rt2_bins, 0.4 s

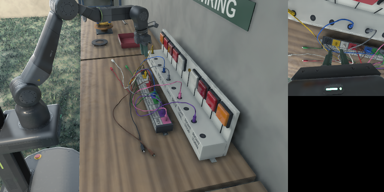R 683 177 976, 13 4 -99, 29 -96 0, 24. Base. Camera 407 -982 1520, 19 79 -58, 97 -23 0

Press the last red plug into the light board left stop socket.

0 91 171 126 116 170 58 198 128 128 128
